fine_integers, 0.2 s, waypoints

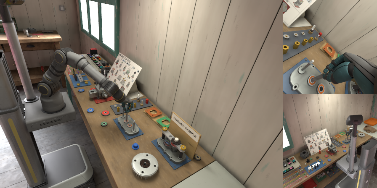R 435 -337 116, 0 1 -100, 100 -2 0, 0, tips 13 33 104, 20 45 106, 5 45 105. Base. Camera 29 -1051 726, 50 70 -51, 84 -53 8
43460,-33703,11649,-22456,-21910,-48,0,1318,3331,10449,1983,4471,10560,489,4530,10528,0,0,0

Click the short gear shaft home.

43444,-33706,11538,-22458,-21912,-44,0,1317,3780,10303,2001,4241,10507,488,4299,10482,-7,3,-2
